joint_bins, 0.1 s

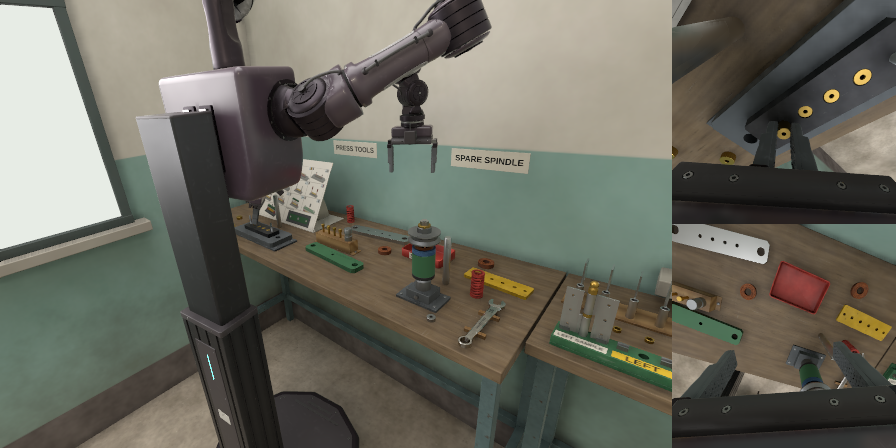R joints 136 54 -131 115 -77 22 -51, 436 -273 318, 0 0 -100, 26 -97 0, 110. L joints 89 60 -124 97 -69 -10 -107, 376 400 64, -16 22 -96, -81 -58 0, 14. Torso joints 869. Base. Camera -504 -678 561, 74 55 -37, 57 -82 -8

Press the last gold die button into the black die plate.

128 128 128 128 128 128 128 255 128 134 128 130 134 129 123 0 128 128 128 128
